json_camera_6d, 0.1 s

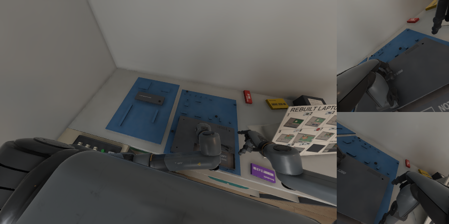R 383 158 589, -11 49 86, 37 -78 49, 69, tips 17 -13 122, 29 101 125, 6 44 75, -13 40 67. L 189 136 632, 0 55 84, -19 82 -54, 12, tips 18 -27 107, 26 -66 109, 6 -44 74, -13 -40 66. Base. Head 15 57. Camera 640, 0 -55 -84
{"right": {"position": [0.383, 0.158, 0.589], "rotation": [-0.922, -0.375, 0.099, 0.373, -0.785, 0.495], "gripper": 0.069, "thumb": [0.017, -0.013, 0.122], "index": [0.029, 0.101, 0.125], "middle": [0.006, 0.044, 0.075], "ring": [-0.013, 0.040, 0.067]}, "left": {"position": [0.189, 0.136, 0.632], "rotation": [0.983, 0.153, -0.105, -0.186, 0.822, -0.539], "gripper": 0.012, "thumb": [0.018, -0.027, 0.107], "index": [0.026, -0.066, 0.109], "middle": [0.006, -0.044, 0.074], "ring": [-0.013, -0.040, 0.066]}, "base": [0.000, 0.000, 0.000], "head": [0.270, 0.990]}

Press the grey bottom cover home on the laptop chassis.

{"right": {"position": [0.383, 0.158, 0.589], "rotation": [-0.922, -0.375, 0.097, 0.372, -0.786, 0.494], "gripper": 0.069, "thumb": [0.017, -0.013, 0.122], "index": [0.029, 0.105, 0.123], "middle": [0.006, 0.044, 0.075], "ring": [-0.013, 0.040, 0.067]}, "left": {"position": [0.189, 0.129, 0.623], "rotation": [0.983, 0.153, -0.103, -0.184, 0.821, -0.540], "gripper": 0.015, "thumb": [0.017, -0.025, 0.108], "index": [0.026, -0.068, 0.109], "middle": [0.006, -0.044, 0.075], "ring": [-0.013, -0.040, 0.066]}, "base": [0.000, 0.000, 0.000], "head": [0.272, 0.990]}
